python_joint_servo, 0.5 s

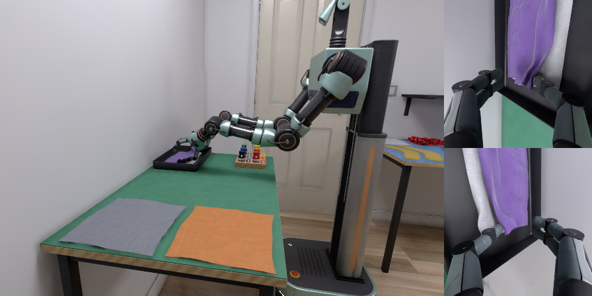R joints 27 -10 74 5 -55 -6, 725 -113 66, 71 22 -67, 69 0 73, 50, tips 0 -34 145, 12 33 147, -12 33 147. L joints 28 -11 73 3 -54 -6, 726 96 65, 71 -23 -67, -68 0 -73, 50, tips 0 35 145, 12 -33 147, -12 -33 147. Torso joints 669. Base. Camera 348 1180 386, 16 -96 -24, -99 -17 2
right.servo_j([0.475, -0.168, 1.293, 0.082, -0.958, -0.101])
right.gripper.move(0.050)
right.move_thumb(0.000, -0.034, 0.145)
right.move_index(0.012, 0.033, 0.147)
right.move_middle(-0.012, 0.033, 0.147)
left.servo_j([0.482, -0.199, 1.270, 0.059, -0.942, -0.097])
left.gripper.move(0.050)
left.move_thumb(0.000, 0.035, 0.145)
left.move_index(0.012, -0.033, 0.147)
left.move_middle(-0.012, -0.033, 0.147)
torso.move(0.669)
base.move(0.000, 0.000, 0.000)

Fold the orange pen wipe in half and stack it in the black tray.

right.servo_j([0.522, -0.159, 1.350, 0.055, -1.192, -0.045])
right.gripper.move(0.051)
left.servo_j([0.527, -0.191, 1.329, 0.030, -1.178, -0.043])
left.gripper.move(0.051)
left.move_middle(-0.012, -0.034, 0.146)
